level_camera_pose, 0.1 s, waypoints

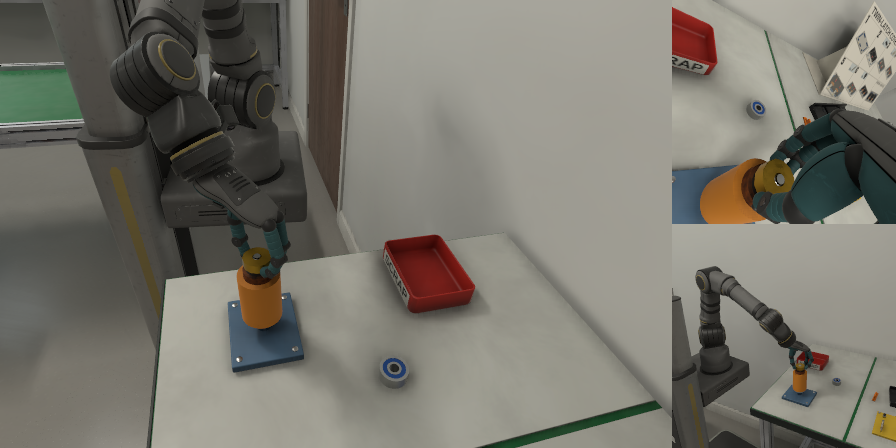R -76 331 361, -2 100 0, 84 1 -55, 26, tips 14 20 104, 19 58 106, 3 59 105. Camera 467, 3 61 79, 100 -4 0
R481583340498600500584501445026t500500500i500500500m500500500

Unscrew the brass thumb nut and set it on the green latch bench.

R481583340500600499596500527012t500514496i498488497m501495499
